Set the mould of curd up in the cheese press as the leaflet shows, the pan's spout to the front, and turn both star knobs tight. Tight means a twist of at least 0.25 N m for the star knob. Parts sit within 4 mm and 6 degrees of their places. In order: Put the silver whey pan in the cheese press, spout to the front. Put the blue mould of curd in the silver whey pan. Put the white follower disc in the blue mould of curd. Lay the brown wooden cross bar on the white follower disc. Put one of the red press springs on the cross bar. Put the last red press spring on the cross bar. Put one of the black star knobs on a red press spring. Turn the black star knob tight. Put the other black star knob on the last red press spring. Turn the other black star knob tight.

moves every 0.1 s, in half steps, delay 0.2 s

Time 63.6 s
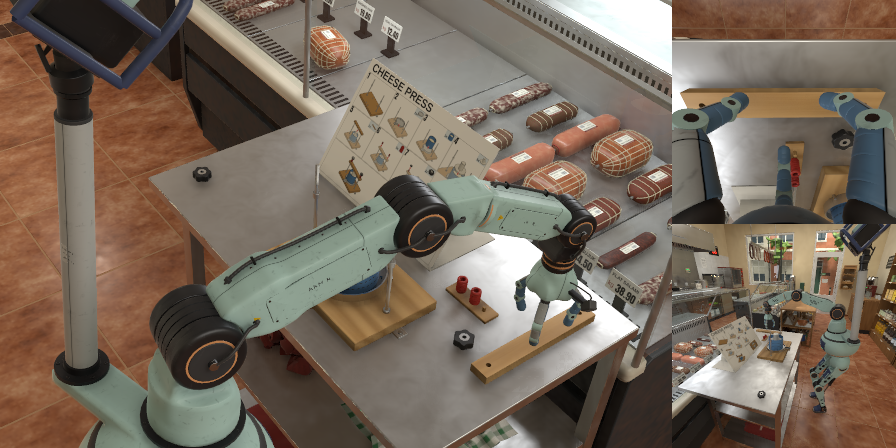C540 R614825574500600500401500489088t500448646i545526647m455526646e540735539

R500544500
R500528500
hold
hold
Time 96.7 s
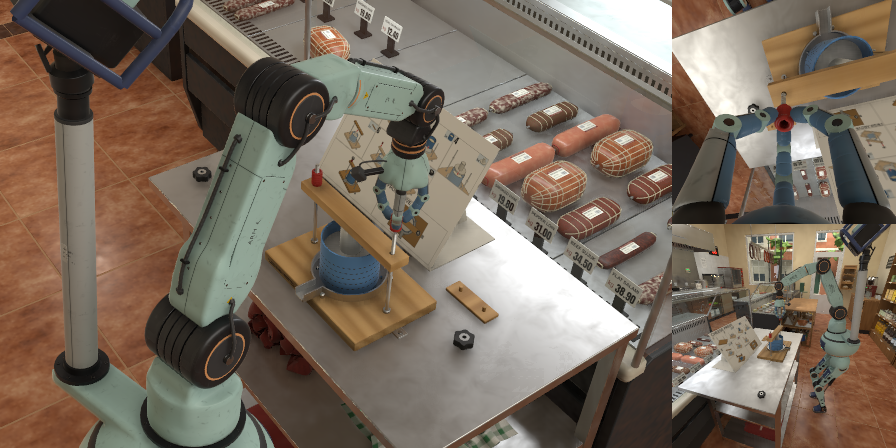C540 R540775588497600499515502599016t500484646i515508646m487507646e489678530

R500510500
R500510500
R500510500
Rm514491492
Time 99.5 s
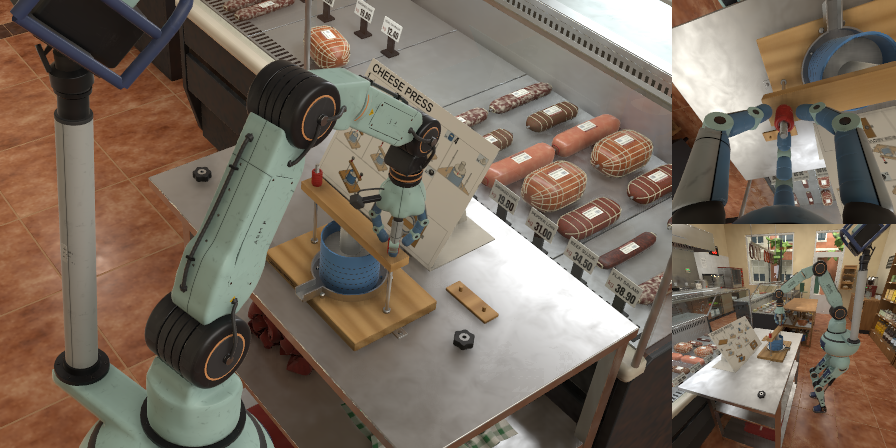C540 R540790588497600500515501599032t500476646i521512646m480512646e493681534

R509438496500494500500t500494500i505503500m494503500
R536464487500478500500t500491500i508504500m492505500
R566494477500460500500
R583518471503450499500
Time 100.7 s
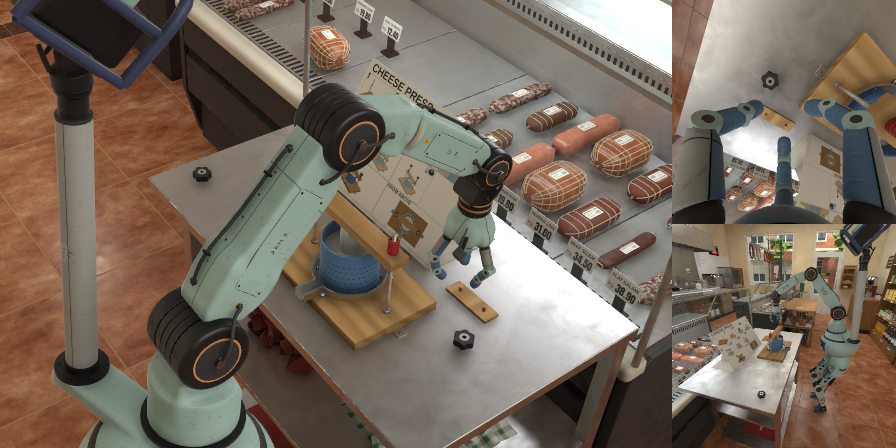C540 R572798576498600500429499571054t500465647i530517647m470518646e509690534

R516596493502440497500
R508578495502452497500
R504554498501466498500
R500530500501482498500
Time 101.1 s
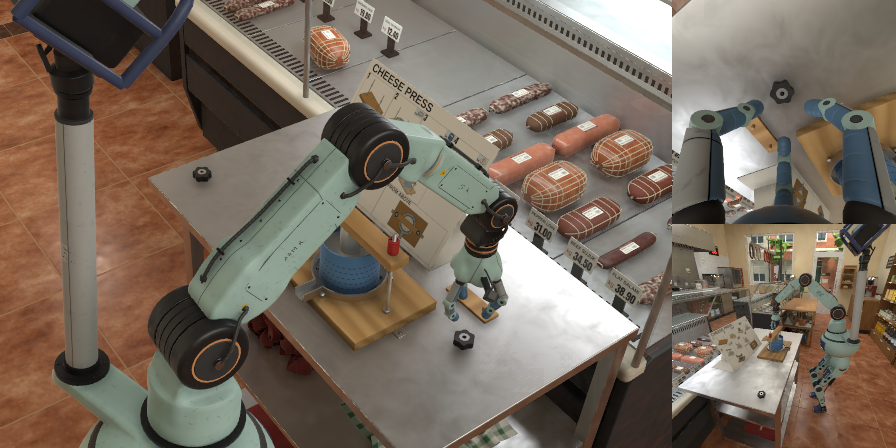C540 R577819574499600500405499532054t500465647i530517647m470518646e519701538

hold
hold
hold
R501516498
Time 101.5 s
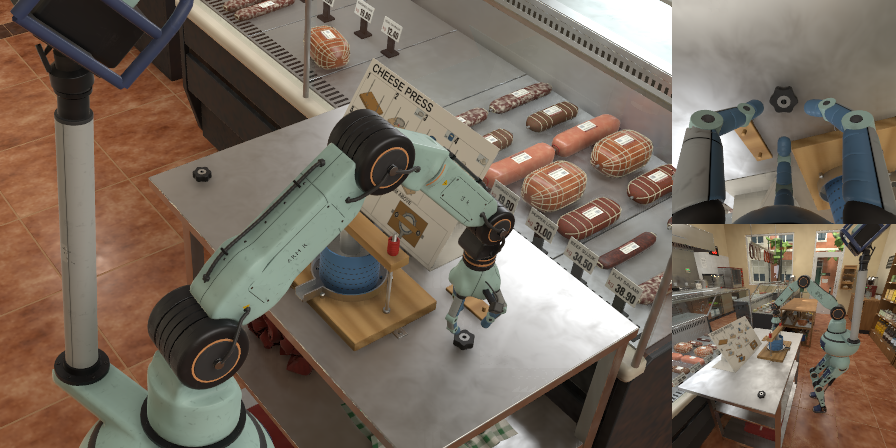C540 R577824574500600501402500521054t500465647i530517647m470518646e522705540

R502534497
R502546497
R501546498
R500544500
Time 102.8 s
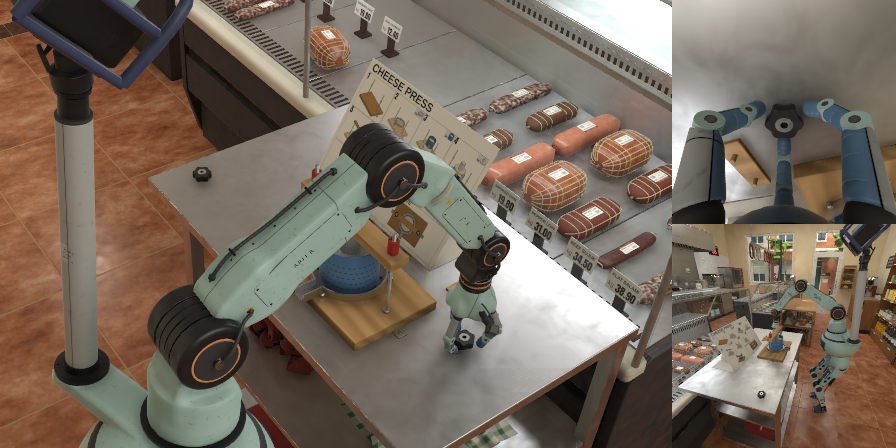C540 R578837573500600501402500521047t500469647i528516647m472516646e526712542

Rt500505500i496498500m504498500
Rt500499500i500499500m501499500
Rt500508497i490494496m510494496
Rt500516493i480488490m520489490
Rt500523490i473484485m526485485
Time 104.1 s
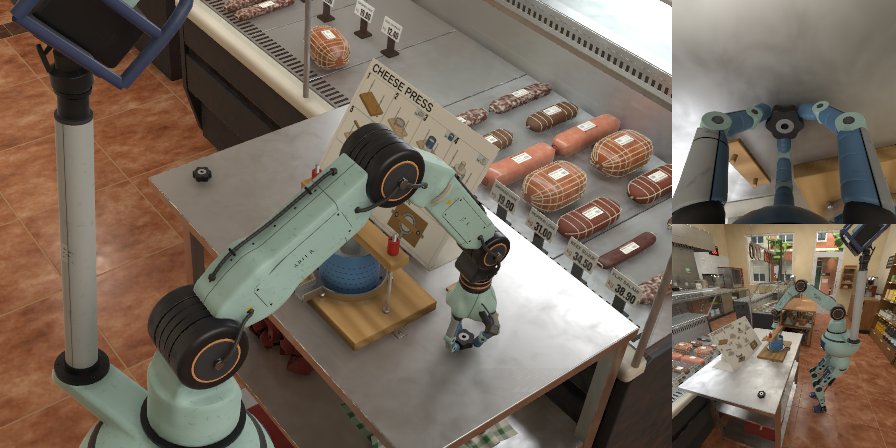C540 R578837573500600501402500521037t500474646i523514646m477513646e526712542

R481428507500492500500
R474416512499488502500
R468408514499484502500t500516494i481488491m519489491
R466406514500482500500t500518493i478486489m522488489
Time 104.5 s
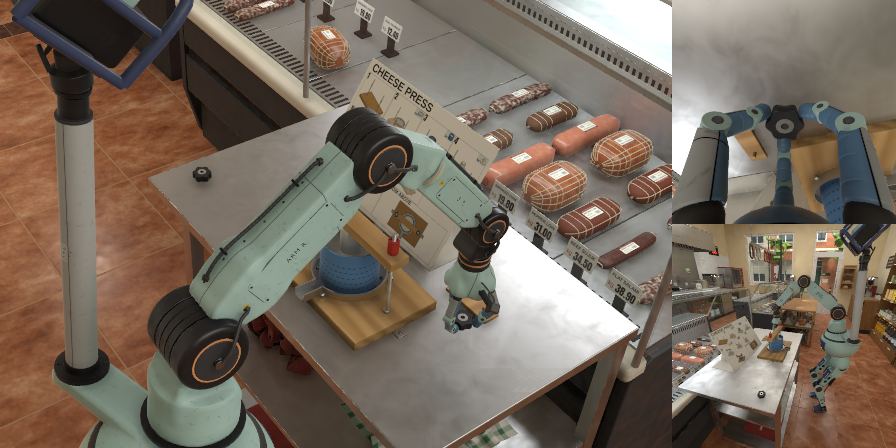C540 R575823574501600501401500516037t500474646i523514646m477513646e521704540

R461406514500480500500t500520491i476485487m524486487
R460408516499478502500t500521490i474484485m525485486
R459406517499476502500
R458410519499476502500
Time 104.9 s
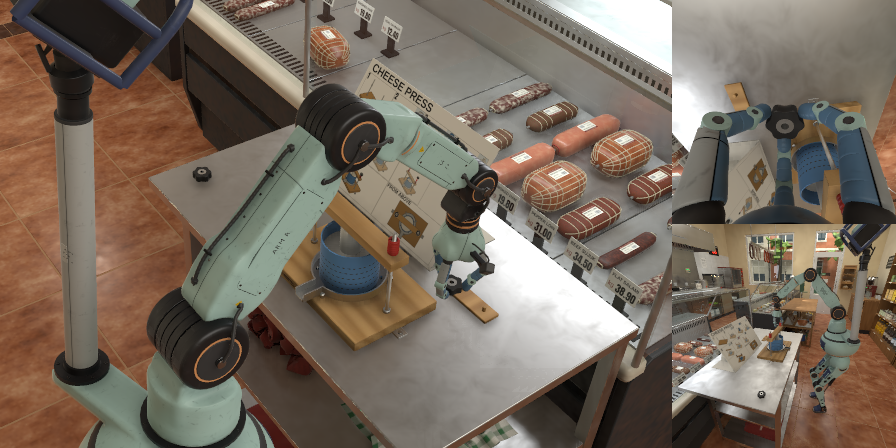C540 R567802578501600501400501502036t500475646i523514646m478513646e510692536

R456410518499474502500
R454414519500472500500
R450420521500472500500
R442440523499472502500
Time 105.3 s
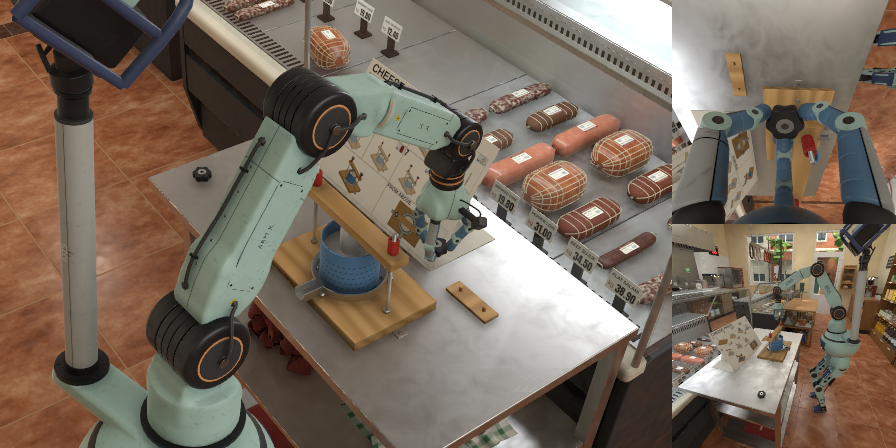C540 R559785581500600500401501485036t500475646i523514646m477513646e499683532

R437462527499474502500
R443480524499480502500t500518492i477486488m522487488
R456492518500486500500t500516493i480487490m520488490
R476500509502492501500t500514494i482488491m518490491
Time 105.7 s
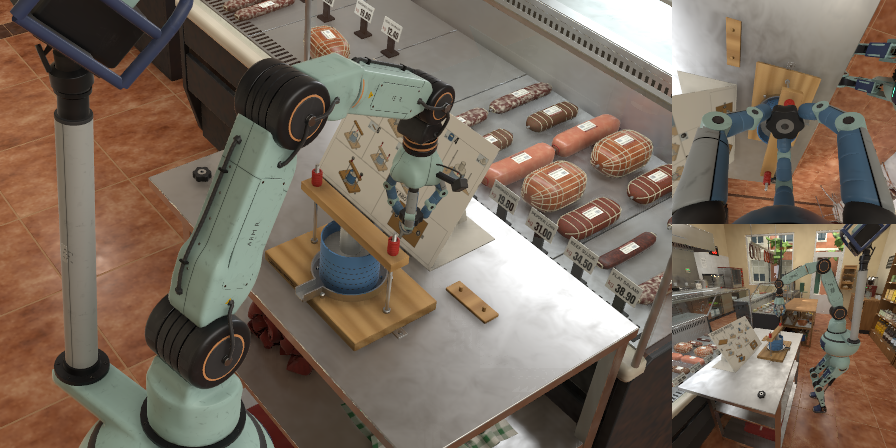C540 R546771586501600500406501465036t500475646i523514646m478513646e489677528

Rm518490492
hold
hold
R499512502498500499500
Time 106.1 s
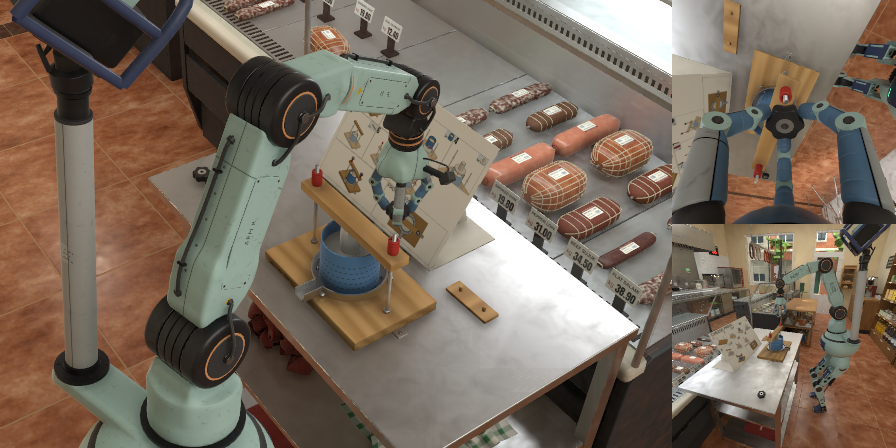C540 R540770589501600501409501459037t500474646i524514646m478513646e486676527

R497524501
R498528499498500499500
R498528499
R498524499
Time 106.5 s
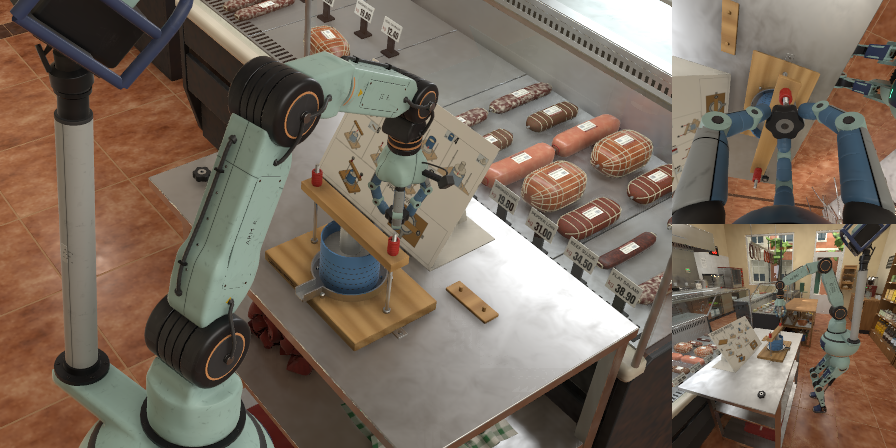C540 R540774589501600500409501459037t500474646i524514646m478513646e487677528

R500518500
hold
hold
R500500500498500499500
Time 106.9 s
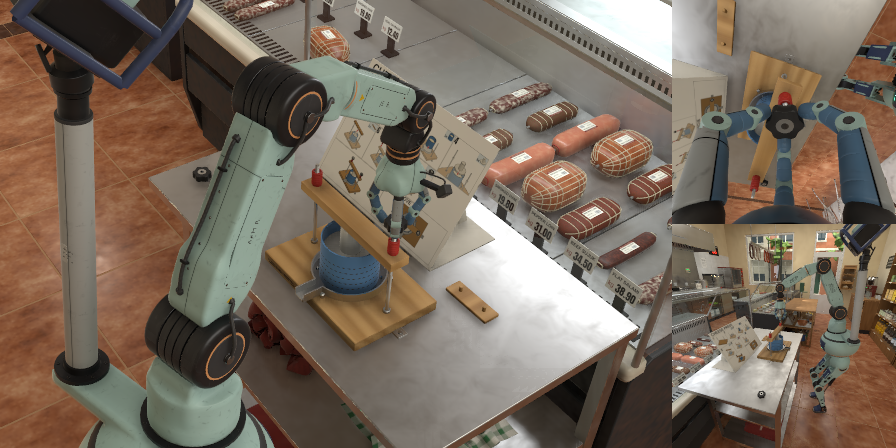C540 R540778589501600500409501459037t500474646i524514646m478513646e488678530

hold
R500500500
hold
R501504498
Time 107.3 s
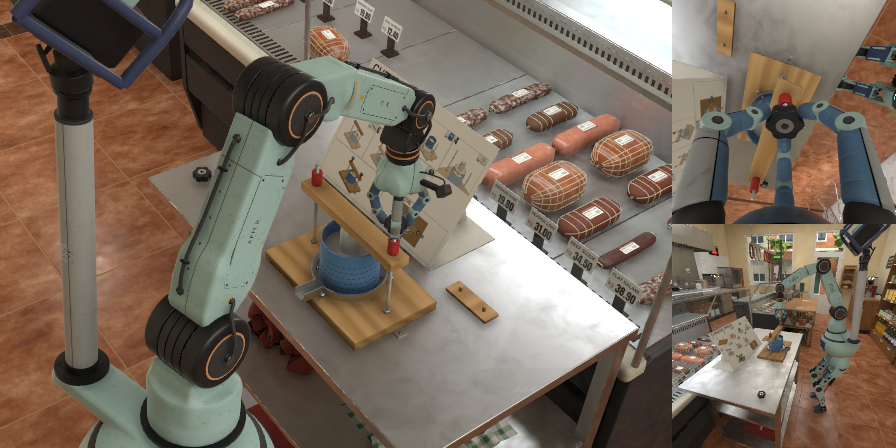C540 R540778589502600499409501459037t500474646i524514646m478513646e488678530

R500508500
R500510500i481489491m517489492
R500510500
R500512500
R500514500t500517493i479487490m520488490
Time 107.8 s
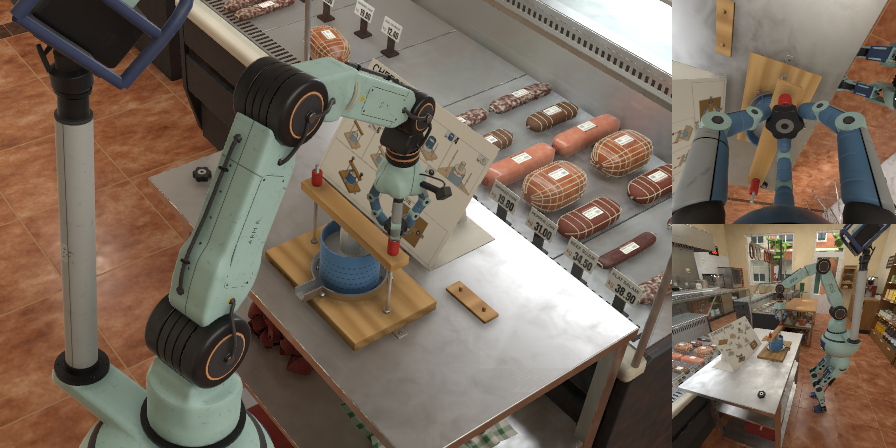C540 R540780589502600499409501459037t500474646i524514646m477513646e489678531

R500512500i478486489m521487489
R500508500t500518492
R499508502
R501510503t500520491i475485486m523486487
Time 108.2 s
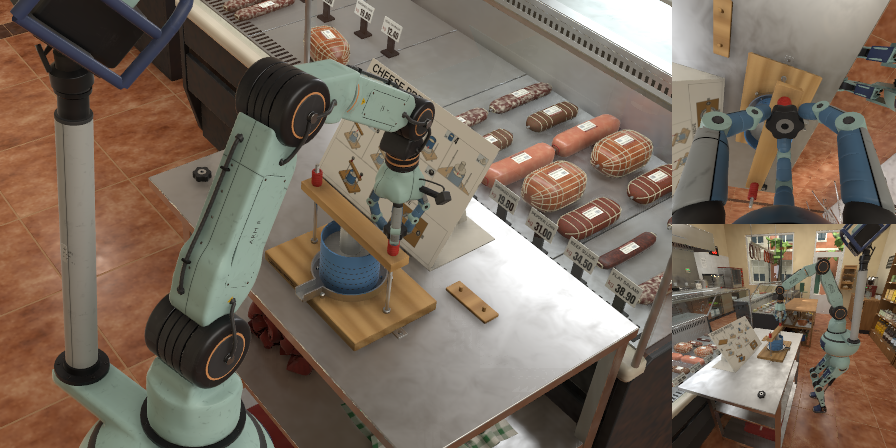C540 R540782588502600499409501459036t500475646i523514646m477513646e489679531

R500500500i474484485m524485486
Rt500520491m524485487
hold
hold
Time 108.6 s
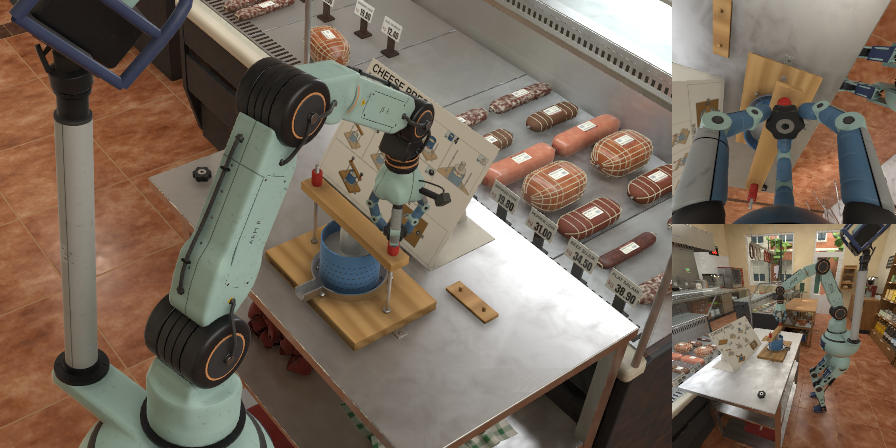C540 R540783588502600499409501459036t500475646i524514646m478513645e489679531

R501500503
hold
R499500502500508500500i475485486m523486488
R501500503501544498500t500518492i477486488m521487489
R501500503501584498500t500517493i478487489m519487490
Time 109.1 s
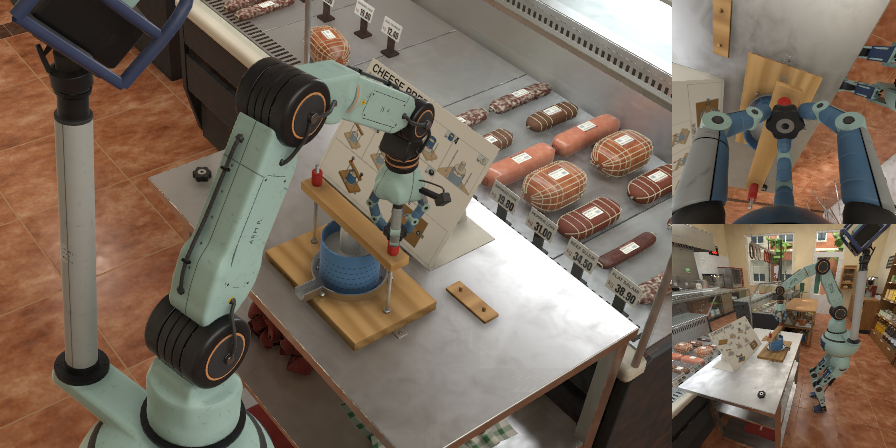C540 R540783588502600499409501459036t500475646i524514646m478513645e489679531

R499500502501602498500t500516493i478488489m518487491
R499500502501608498500i478489490m517488492
R499500502502608497500t500516493i479490490
R499500502502608497500m516489492
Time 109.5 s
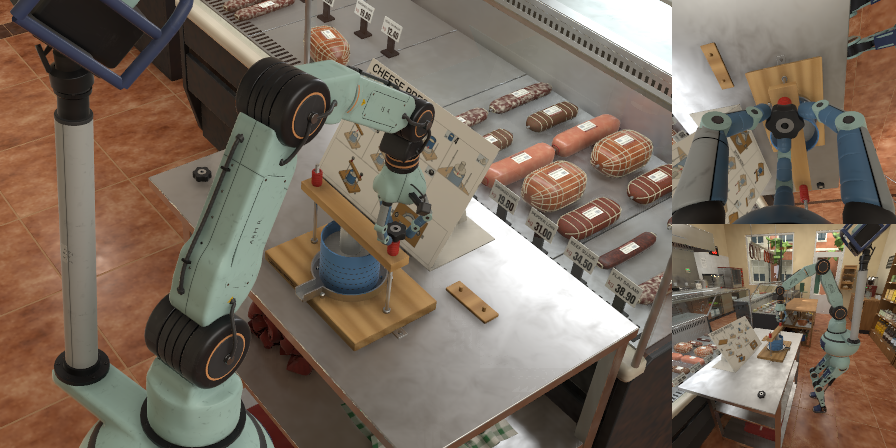C540 R540783588502600499402502519036t500474646i524513646m478513645e489679531

R499500502503608499500
R501502503503606499500t500516494i480490491
R501500503501606498500
R498500503501606498500
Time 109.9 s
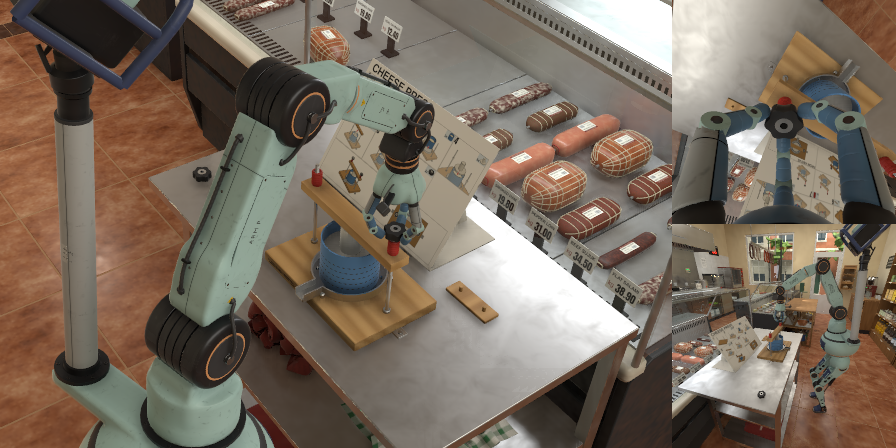C540 R540783588501600499446501584037t500474646i524513646m478512646e489679531

R498502503502606497500
R501500503502608497500i482491492m517491493
R501500503501608498500
R500502504501606498500
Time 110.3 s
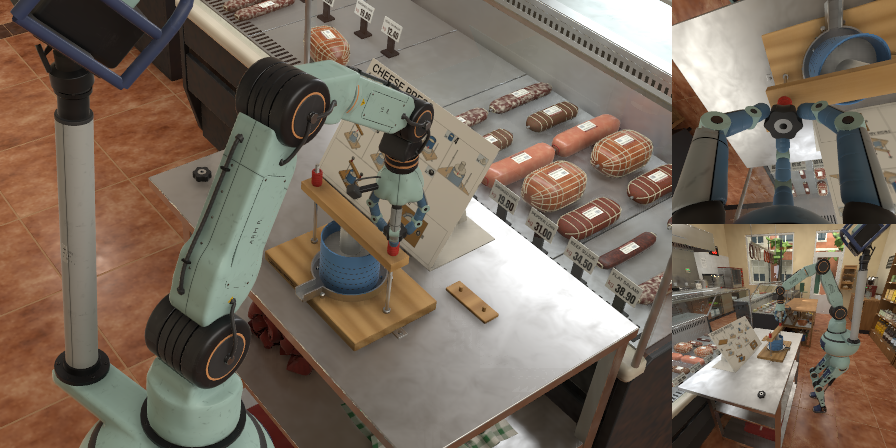C540 R540783588502600499522501597037t500473646i523513646m477512646e489679531

R500502504502606497500
R501500503502608497500
R501502503504608498500
R501502503504608498500i484489492m519491491
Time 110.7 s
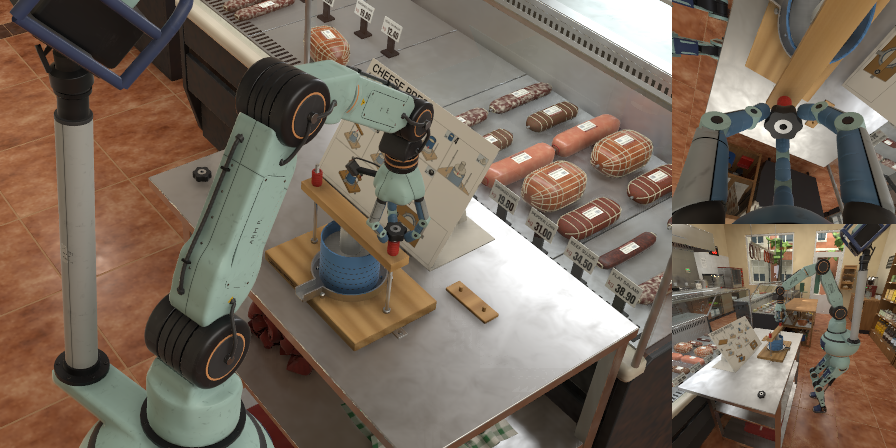C540 R540783588502600498585499552037t500473646i522513646m476512646e489679532

R501500503501606498500
R500502504501608498500
R500502504502608497500
R501500503502606497500
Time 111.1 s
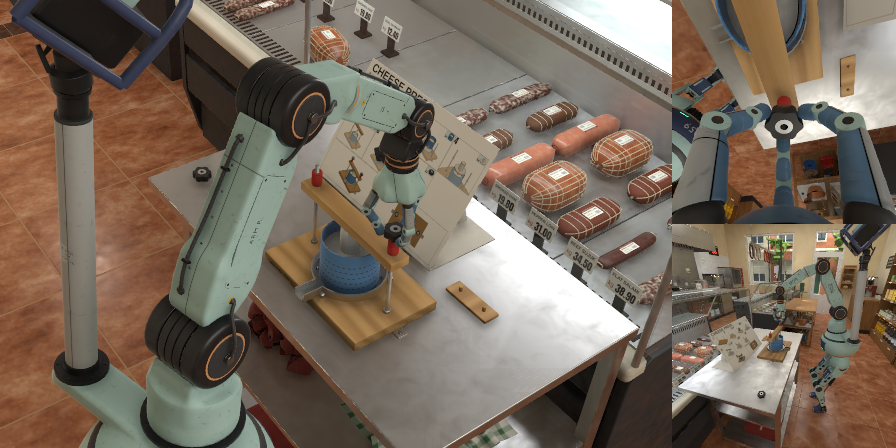C540 R540783588501600498597498475037t500474646i522514646m476513646e489679532

R501500503502606497500
R501502503502608497500
R501502503501608498500
R502502501501608498500t500511496i487490494m514491494
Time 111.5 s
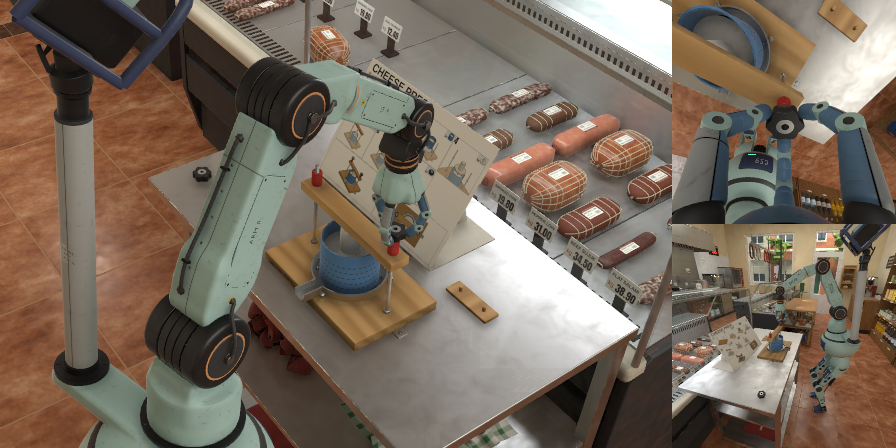C540 R539783588501600499550498413037t500475646i523514646m477514646e489679531

R502502501501608498500t500503499i495497499m504497499
R502502501501592498500t500499500i500501500m499500500
R502502501499518497500t500497500i502502500m497501500
R500502500498436499500t500495500i503503500m495502500
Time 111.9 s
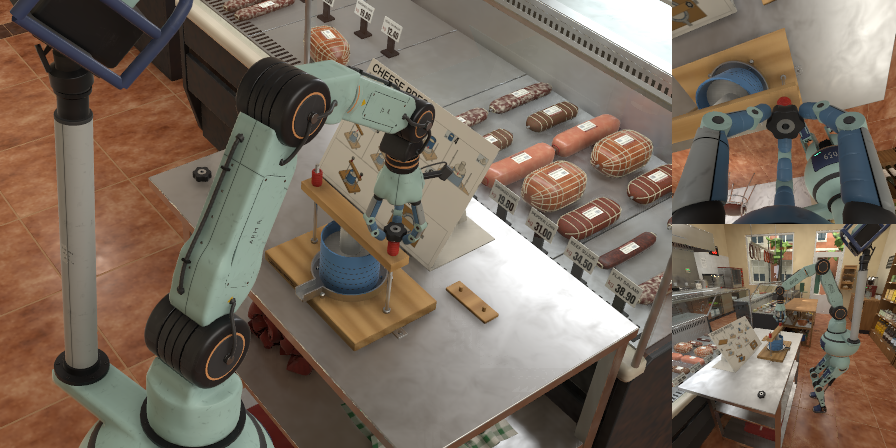C540 R539783588501600499473499404038t500474646i525514647m477515646e489679531

R499500502499398502500t500492500i506503500m494503500
R500500500498390503500i505502500
R500500500499390502500i502500500m498501500
R500500500499390502500t500499500
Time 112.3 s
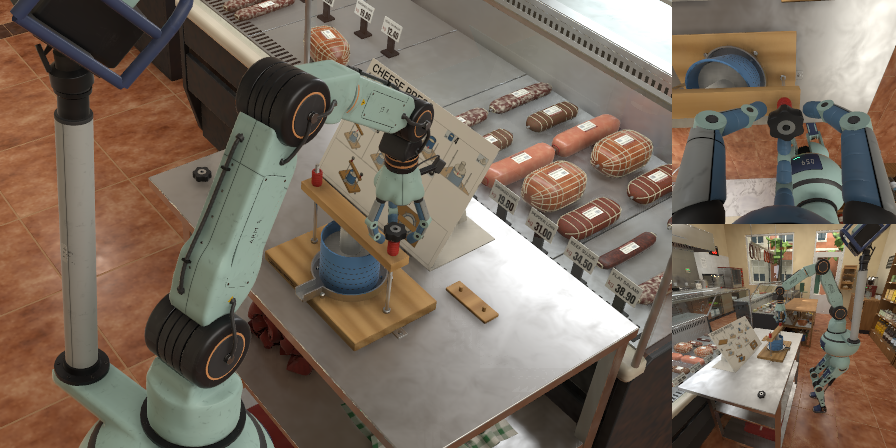C540 R539783589501600499518498402050t500468646i529518647m471517647e489679532

R500500500499392502500
R500500500498390503500
R500500500498390503500
R500500500499388502500
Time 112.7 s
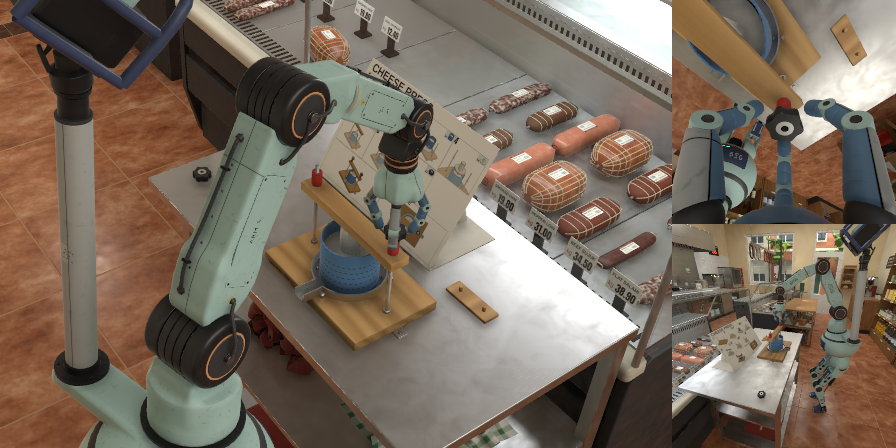C540 R539783589502600499585498447053t500465646i530518647m470517647e489679532

R500500500499390502500
R500500500499392502500
R500500500499390502500
R500500500498390503500
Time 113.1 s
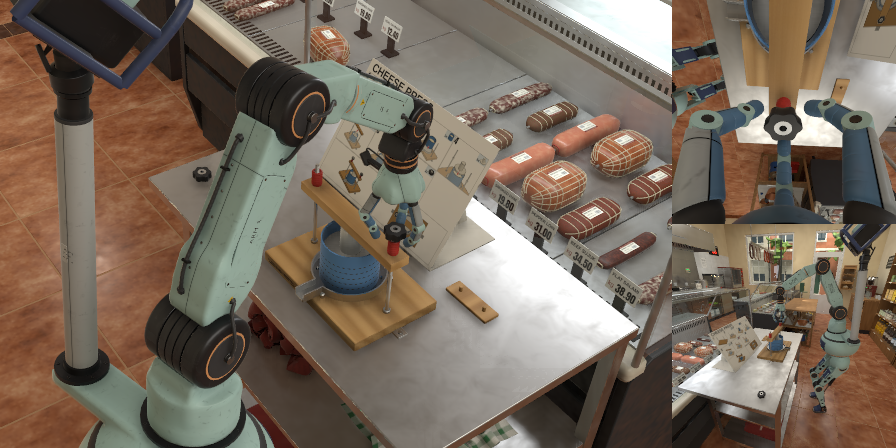C540 R539783589502600499596498527053t500465646i530517647m470517647e489679531

R500500500496390502500
R502500501499390502500
R500500500499390502500
R501500498499390502500
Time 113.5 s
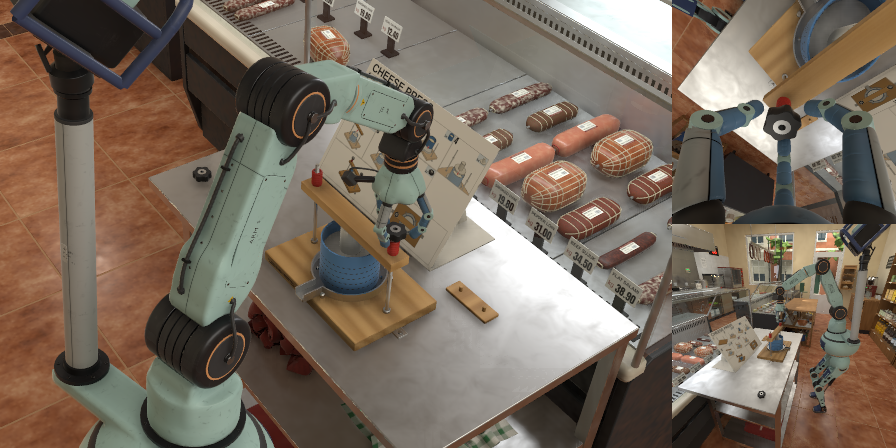C540 R539783589502600499544500590053t500465646i530517647m470517647e489679532

R500500500499390502500
R500500500499390502500
R500500500497390501500
R500500500497390501500
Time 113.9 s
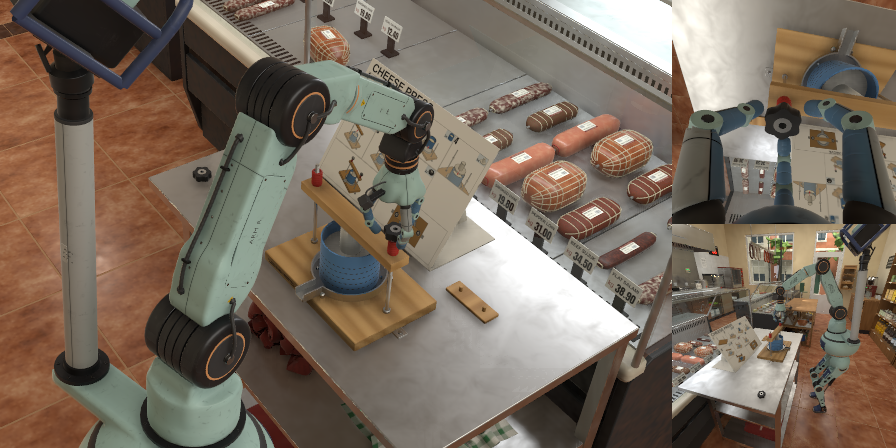C540 R540783589502600500464501593053t500465646i530517647m470517647e489679531

R500500500498390503500
R500500500498390503500
R500500500499390502500
R500500500499390502500t500505500i495497500m505497500
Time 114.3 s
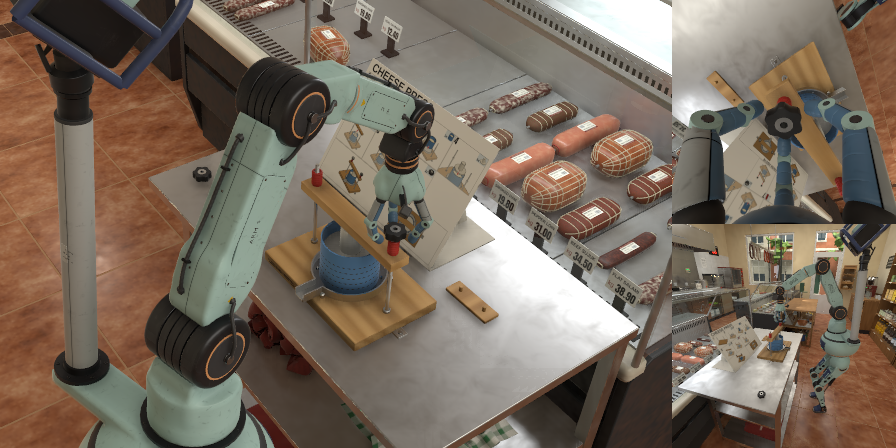C540 R540783588501600499407501536053t500465646i530517647m470517647e489679531

R500500500499390502500t500511500i490494500m510494500
R500500500499398502500t500511500i490494500m510494500
R500500500500436500500t500511500i498499500m511494500
R500500500500478500500t500503499i496495498m504498498
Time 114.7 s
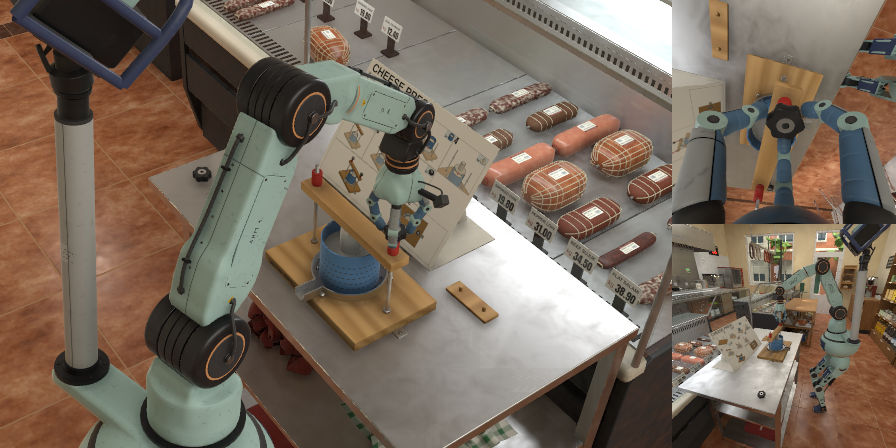C540 R540783588501600499411501455041t500472647i525516647m476514647e489679532

Rt500507496i488490494m511494494
Rt500513494i481486491m517490491
R500500500500508500500t500516493i479485489m519489490
R502500501501546498500t500513495i482487492m516492493
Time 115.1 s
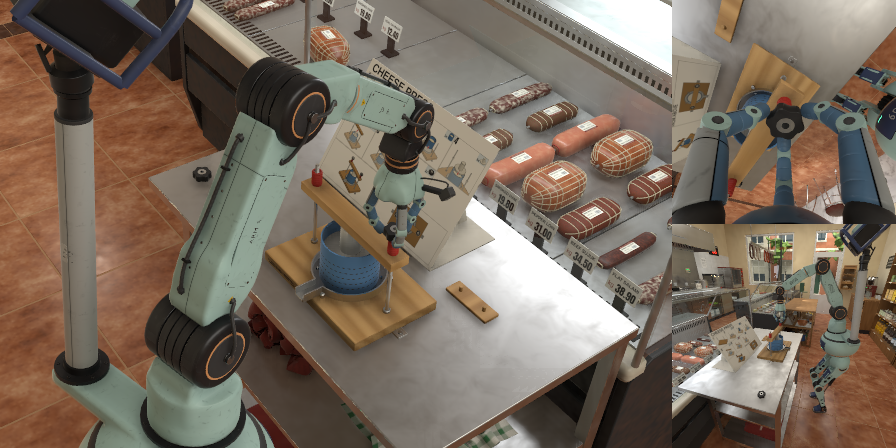C540 R539783588501600499420500440039t500473647i524516647m477513647e489679531

R502500501501588498500t500511496i485490493m513494494
R500500500501606498500i484489493m513493494
R500500500501610498500t500513495i482488492m515491493
R500500500501610498500t500515494i480487491m517490492
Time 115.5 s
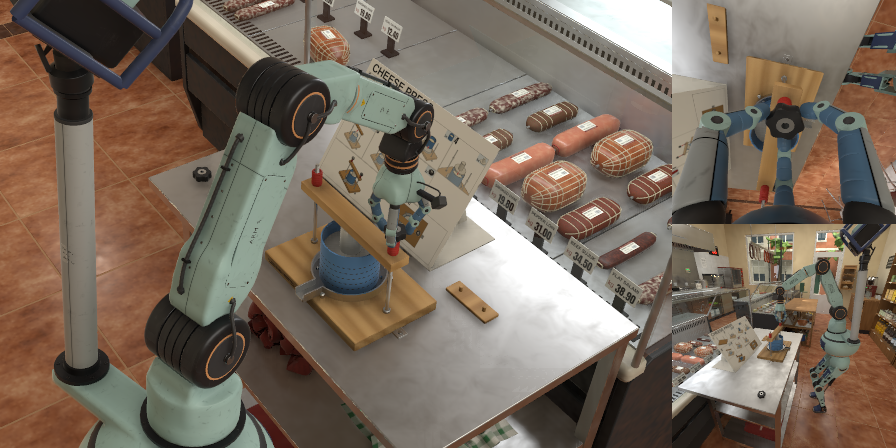C540 R540783589501600499402501479038t500473646i524515647m478513646e489679532

R500500500502610497500t500516493i479487490m518490491
R498500499502610497500
R498500499501612498500m517490491
R497500501501610498500
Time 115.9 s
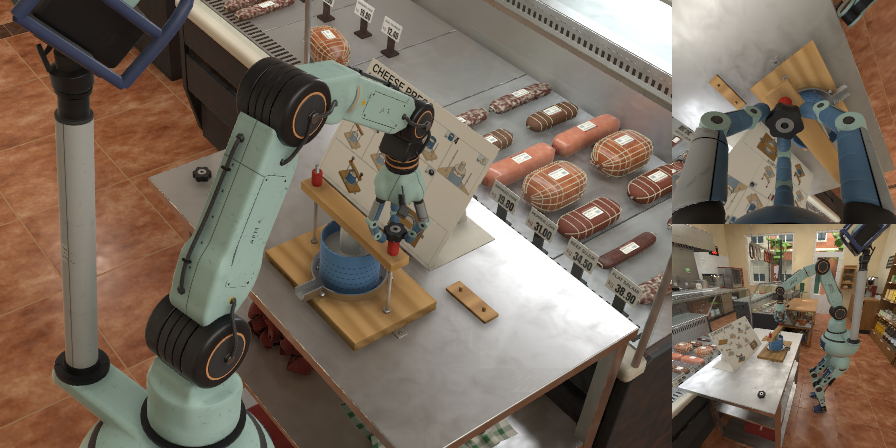C540 R540783588502600499419502558037t500473647i524514647m478512646e489679532

R497498501502610497500
R497498501502612497500
R497500501504610498500
R496500502503610499500i481488491m519492491
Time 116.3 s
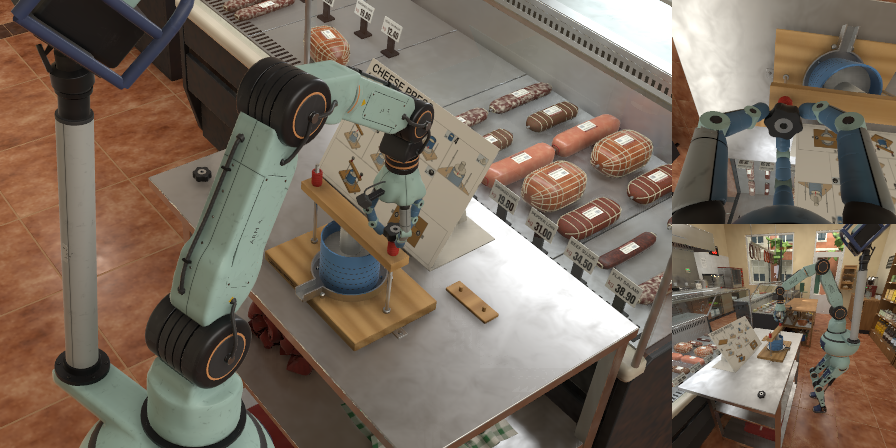C540 R540783588502600499489502599037t500472647i523514646m478511646e489679531

R498498503501610498500
R498498503501610498500
R498498503502610497500
R498498503502612497500
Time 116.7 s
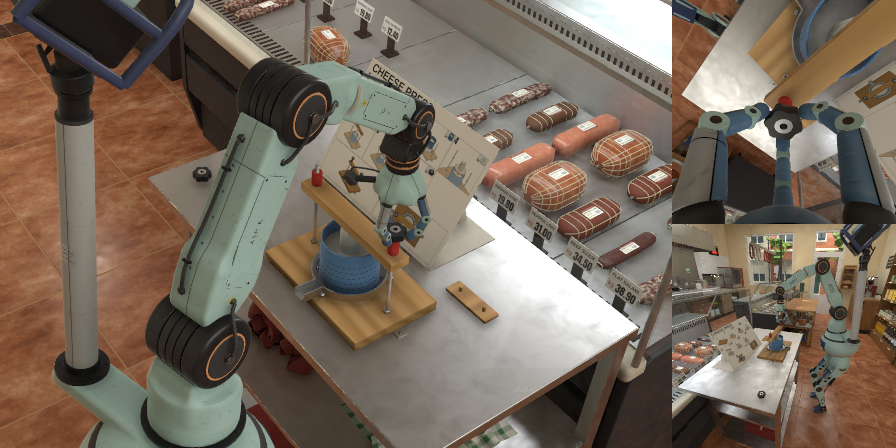C540 R540783588501600498566500576038t500472646i523514646m477512646e490679532

R497500505502612497500
R499500506502610497500
R500498504501610498500i483486492
R500498504501610498500
